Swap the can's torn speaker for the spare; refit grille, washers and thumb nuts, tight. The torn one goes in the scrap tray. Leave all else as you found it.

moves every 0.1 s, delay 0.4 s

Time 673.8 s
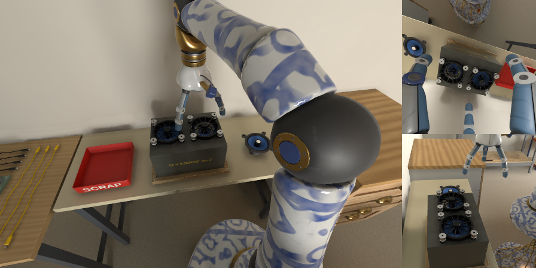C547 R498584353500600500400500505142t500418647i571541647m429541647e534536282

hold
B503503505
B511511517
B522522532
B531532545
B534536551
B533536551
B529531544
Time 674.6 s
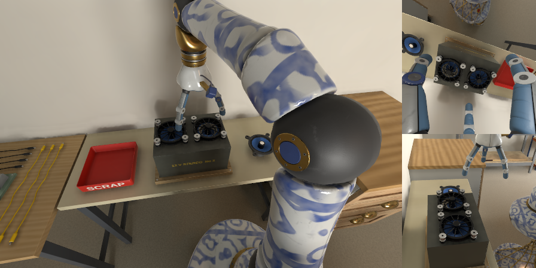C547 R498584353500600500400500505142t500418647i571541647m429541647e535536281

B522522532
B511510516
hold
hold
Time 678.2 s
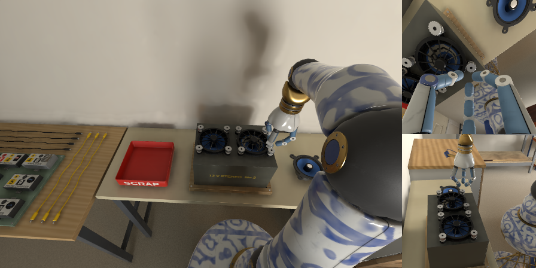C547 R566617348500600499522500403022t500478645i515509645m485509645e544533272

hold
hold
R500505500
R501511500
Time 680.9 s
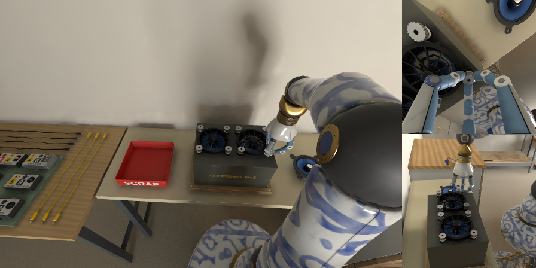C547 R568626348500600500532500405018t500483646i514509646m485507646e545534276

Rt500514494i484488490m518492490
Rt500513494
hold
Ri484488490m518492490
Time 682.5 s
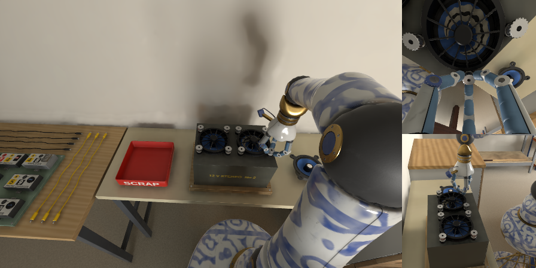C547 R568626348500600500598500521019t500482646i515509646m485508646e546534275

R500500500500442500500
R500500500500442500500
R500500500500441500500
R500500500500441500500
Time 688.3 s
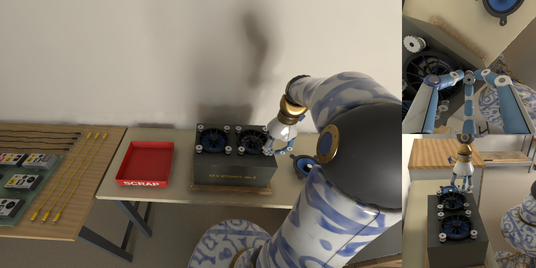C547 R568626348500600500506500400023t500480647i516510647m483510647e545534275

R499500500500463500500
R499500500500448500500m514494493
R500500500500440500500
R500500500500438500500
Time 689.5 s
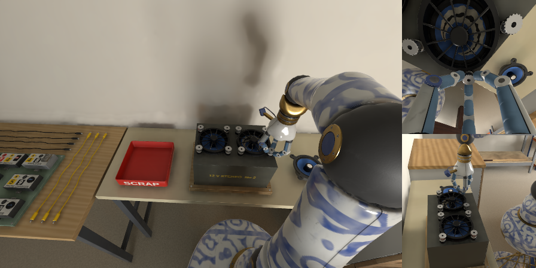C547 R568626348500600500599500513019t500482646i514510646m484508646e545534275

R500500500500438500500
R500500500500438499500m515495493
R500501500500439499500
R500500500500438500500
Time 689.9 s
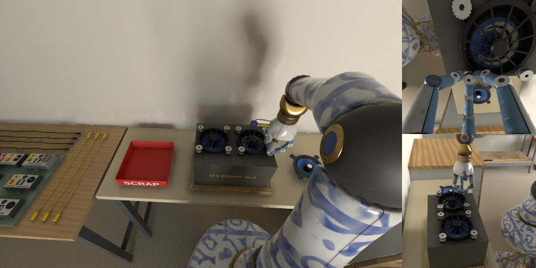C547 R568626348500600500552500586019t500482646i515509646m484508646e546534275

R500500500500438500500
R500501500500439500500
R500501500500439500500
R500501501500438500500
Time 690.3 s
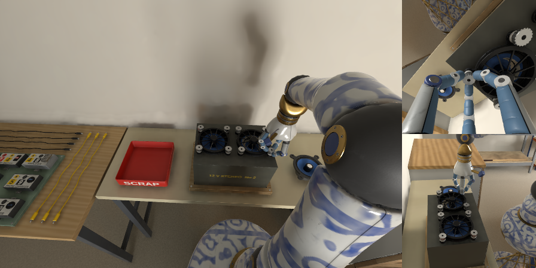C547 R568626348500600500465500594019t500482646i515509646m485509646e546534275

R500500501500438500500
R500500500500440500500
R500501500501447500500
R500501500501457500500
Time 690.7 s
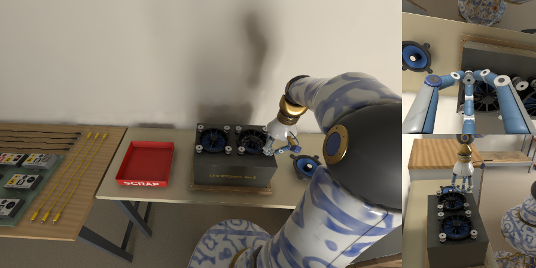C547 R568626348500600500405500531019t500482646i515509646m485509646e546534275

R500501500500475500500
R500501501500491500500
hold
hold
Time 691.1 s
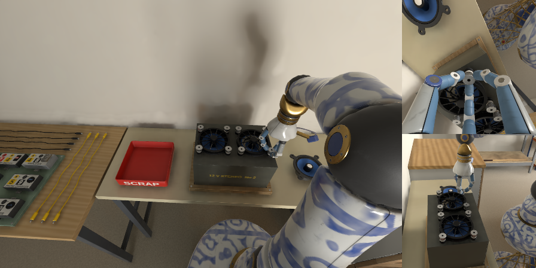C547 R568626348500600500414500449019t500482646i515509646m485509646e547534275

R500500500t500507497i490494495m510495495
R500499500500503500500t500502499i496498499m503498499
R500499500500511500500t500499500i501500500m499500500
R500499500500521500500t500499500i501500500m499501500
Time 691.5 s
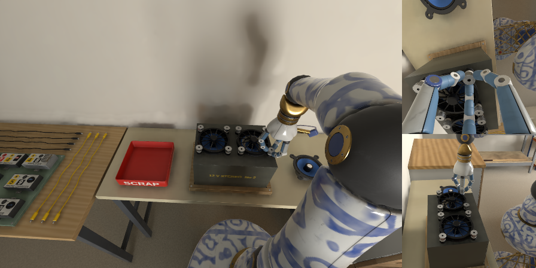C547 R568626348500600500428500431019t500482646i515509646m485509646e547534275

R500499500500538500500t500498500i501501500m499501500
R500499500500552500500t500498500i501502500m498501500
R500499500500560500500t500498500i502502500
R500500500500562501500
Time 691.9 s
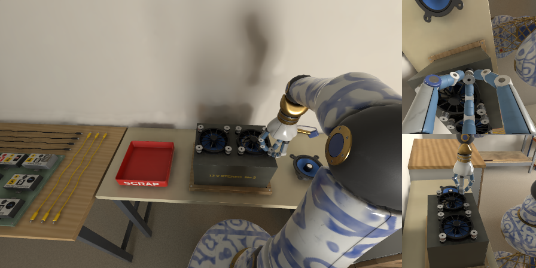C547 R568625348500600500421500439022t500481646i517509647m484510647e547534275

R500500500500562501500t500499500
R500500500499561501500t500499500m499500500
R500500500499561500500
R500500500500561500500t500499500m499500500
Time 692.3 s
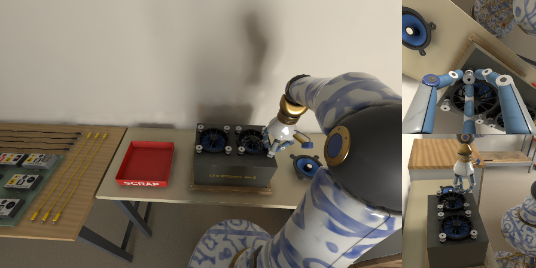C547 R568625348500600500401500510027t500479646i519511647m482511647e546534275

R500500500500562500500
R500499500500562501500
R500500500500562500500
R500500500500561500500
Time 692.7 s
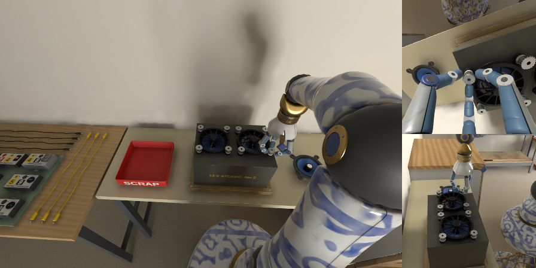C547 R568625348500600500437500577028t500478646i519511647m481511647e546534275

R500500500500561500500
R500500500500562501500
R500500500500562500500
R500500500500561500500
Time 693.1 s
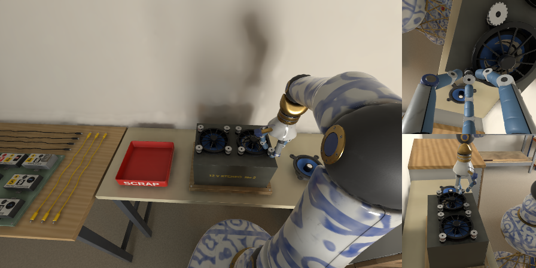C547 R567625348500600500522500598029t500477646i519511647m481511647e546534275

R500499500500561500500
R501499500500562500500
R500500500500562500500
R500500500500561500500
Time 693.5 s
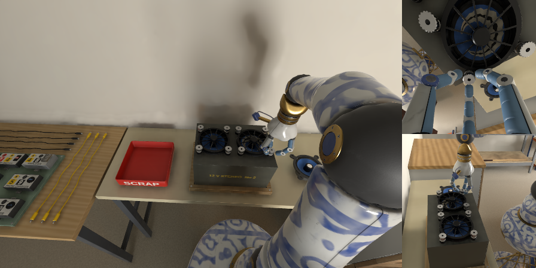C547 R567625348500600500594500534029t500477646i519511647m481511647e545534275

R500500500500561500500
R500500500500560500500
R500500500500553500500
R500500500500543500500
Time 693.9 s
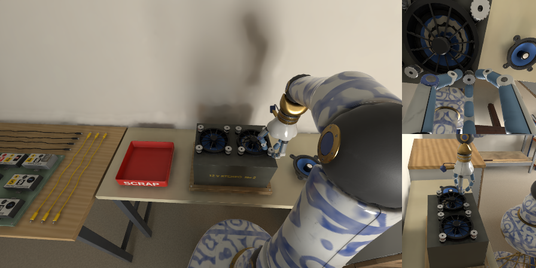C547 R568625348500600500585500447029t500477646i519511647m481511647e545534275

R500500500500525500500
hold
R500500500500501500500
hold
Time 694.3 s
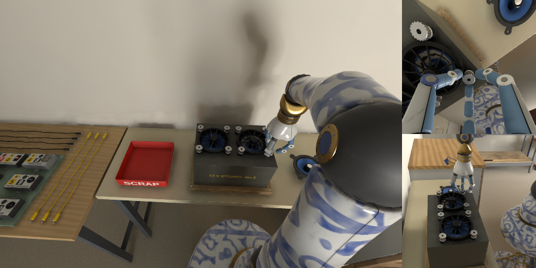C547 R568625348500600500521500402029t500477646i519511647m481511647e545534276

Rt500502500i497498500m503498500
Rt500505500i495497500m504497500
R500501500i495497500m505497500
R500501500500499500500t500505500i494497499m505497500
R500502500t500501499i496498498m503498498
R500502500500499500500t500505497i491495495m508496495
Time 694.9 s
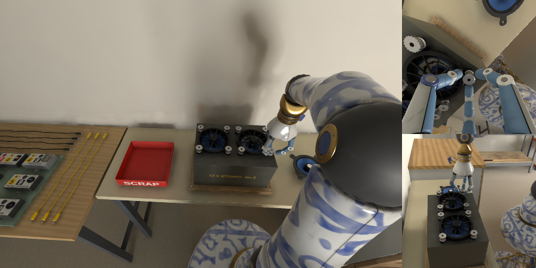C547 R568625348500600500506500400028t500477646i519511647m481511647e545534276

R500501500500497500500t500509495i487492492m513493492
R500501500500490500500t500510496i485491492m514492493
R500500500500481500500t500510496
R500500500500464500500i486492493
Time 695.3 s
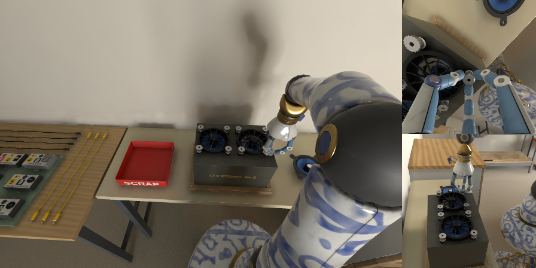C547 R568626348500600500507500400021t500481647i516509648m483509647e545534276

R500500500500448500500m514493493
R500500500500440500500
R499500500500438500500
R500500500500439500500
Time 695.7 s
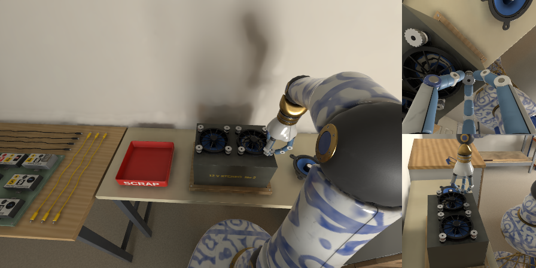C547 R568626348500600500521500402019t500482646i515509646m484508646e545534276

R500501500500438500500
R500501500500438500500
R500500500500438500500
R500500500500439500500
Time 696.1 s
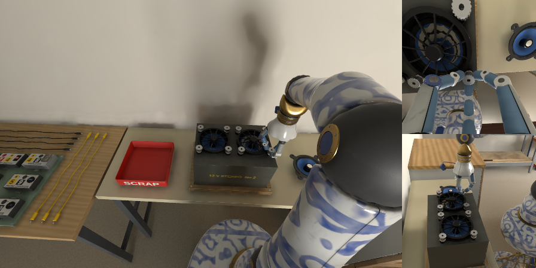C547 R568626348500600500586500448019t500482646i515509647m484509646e545534276

R500501500500439500500
R500501500500438500500
R500500500500438500500
R500500500500438500500
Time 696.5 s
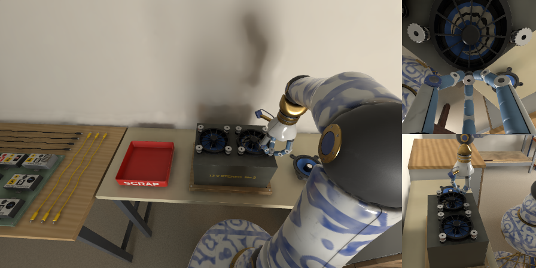C547 R568626348500600500594500535019t500482646i515509647m484509646e545534275

R500501500500438500500
R500501500500438500500
R500501500500439500500
R500501500500439499500
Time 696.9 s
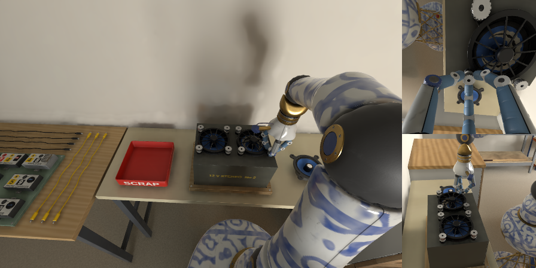C547 R568626348500600500531500595019t500482646i515509647m484509646e546534275

R500501500500438499500i487491492m514493493
R500501500500438500500
R500501500500438500500
R500501500500439500500
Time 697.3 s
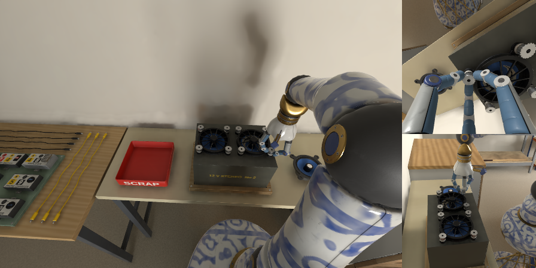C547 R568626348500600500445500584019t500482646i515509647m484509646e546534275

R500501501500440500500
R500501501500447500500
R500501500500457500500
R500501500500475500500
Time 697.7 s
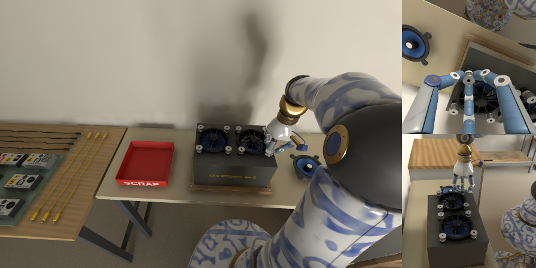C547 R568626348500600500400500509019t500482646i515508646m485509646e546534275

R500501500500491500500
hold
hold
R500500501t500505498i493496497m507496497
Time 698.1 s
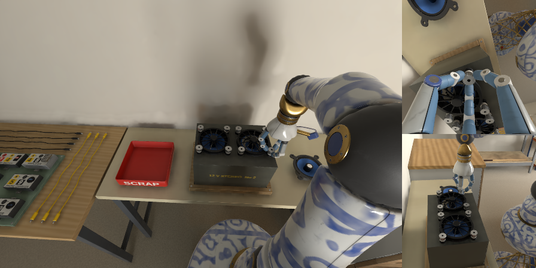C547 R568626348500600500422500438019t500482646i515508646m485509646e547534275

R500499501500503500500t500499500i499500500m501500500
R500499500500510500500i501500500m499500500
R500499500501521500500t500498500i501501500m498501500
R500499500500538500500t500498500i501501500m498501500
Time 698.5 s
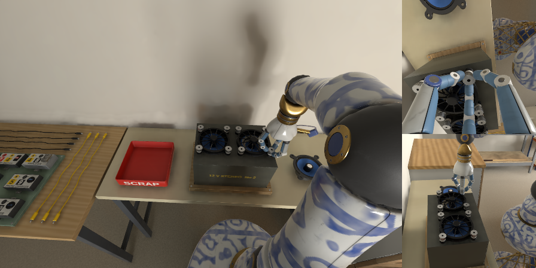C547 R568626348500600500427500431019t500482646i515508646m485509646e547534275

R500499500500553500500t500498500m498501500
R500499500500560500500
R500500500500561501500
R500500500500561501500i502501500m499500500
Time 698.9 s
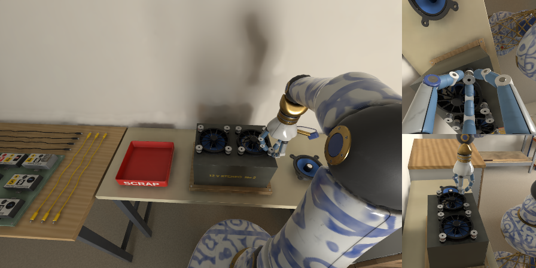C547 R568625348500600500414500449023t500480646i518509647m483510646e547534275

R500500500500562500500t500499500i502502499m498500500
R500499500500562500500
R500500500500562500500i501501500
R500500500500562501500
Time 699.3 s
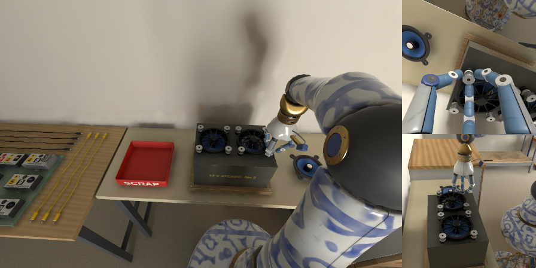C547 R567625348500600500405500532026t500478646i518509647m482511646e546534275

R500500500500561501500
R500500500500561501500
R500500500500561500500
R500500500499562500500
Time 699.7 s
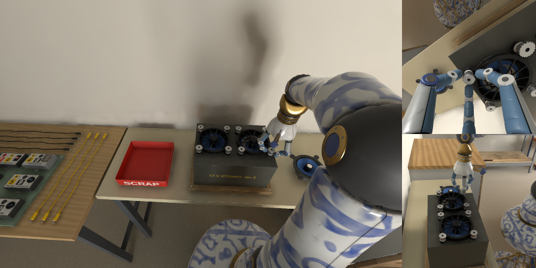C547 R567625348500600500466500594029t500477646i520511646m480511647e546534275

R500499500500562500500
R501500500500562500500
R500500500500561501500
R500500500500561501500
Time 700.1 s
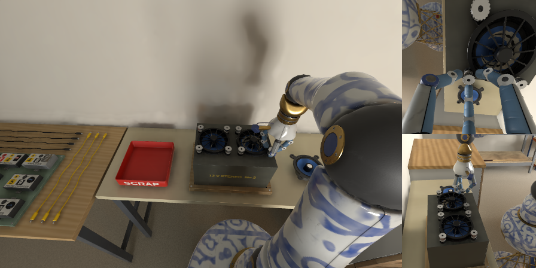C547 R567625348500600500542500591029t500477646i520511647m480511647e546534275

R500500500500561500500
R500500500500562500500
R500500500500562500500
R500500500500561500500
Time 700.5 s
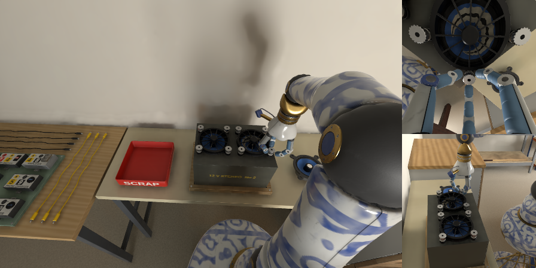C547 R567625348500600500599500512029t500477646i520511647m480511647e545534275

R500499500500560500500
R500499500500553500500
R500500500500543500500
R500500500500525500500
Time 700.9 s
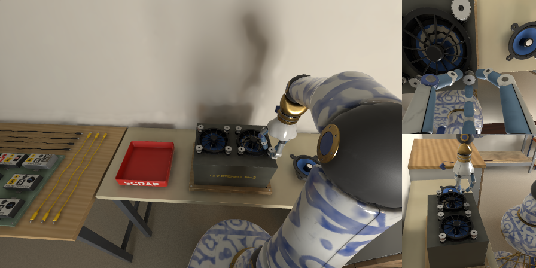C547 R567625348500600500571500430029t500477646i520511647m480511647e545534275

hold
R500500500500501500500
hold
Rt500502500i497499500m502499500
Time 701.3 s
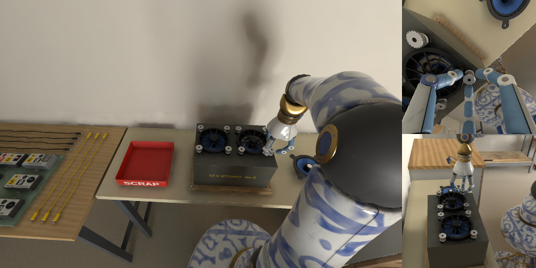C547 R568625348500600500509500400029t500477646i520511647m480511647e545534275

Rt500504500i495498500m504498500
R500501500i495498500m504498500
R500501500500499500500t500504501i495497500m504498500
R500501500t500504501i500499500m502499500
R500501500500498500500t500501499i497498498m503498498
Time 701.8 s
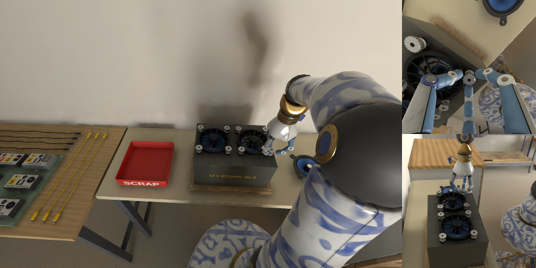C547 R568625348500600500506500400027t500478646i519511647m481511647e545534275

R500501500500497500500t500505497i491495496m508495496
R500501500500491500500t500509495i486492493m513493493
R500500500500481500500t500510495i486492492m514493493
R500500500500463500500
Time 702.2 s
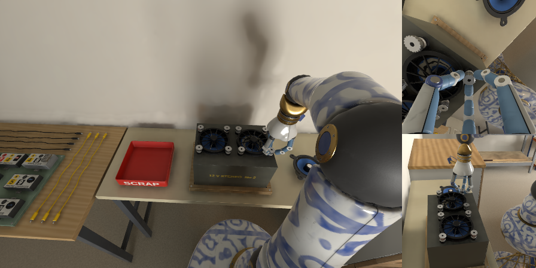C547 R568626348500600500507500400021t500482647i516510647m483510647e545534276

R500500500500448500500
R500500500500441500500i488492493
R499500500500439500500
R500500500500438500500
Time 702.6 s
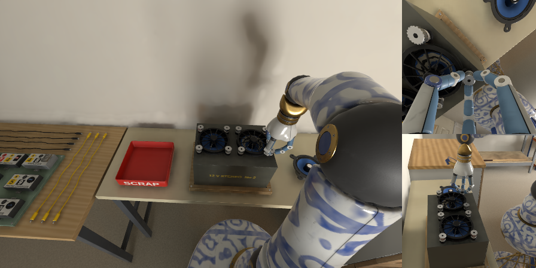C547 R568626348500600500521500402019t500483646i515509646m484508646e545534276

R500500500500438500500
R500500500500438500500
R500500500501439500500
R500500500501439500500
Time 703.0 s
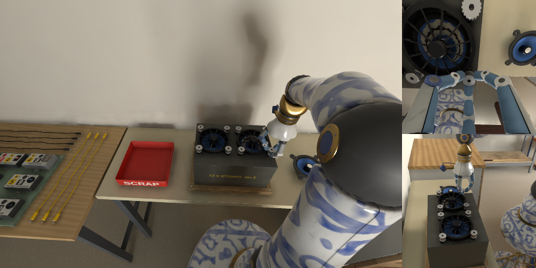C547 R568626348500600500591500458019t500483646i515509646m484508646e545534276

R500500500500438500500
R500500500500438499500
R500500500500438499500
R500500500500438500500i488491494m514495494
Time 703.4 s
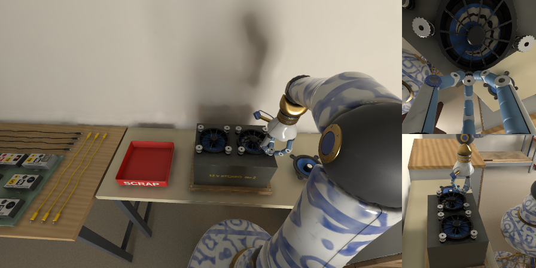C547 R567626348500600500589500545019t500483646i514509646m484508646e545534276

R500500500500439500500
R500500500500439500500
R500500500500438500500
R500500501500438500500
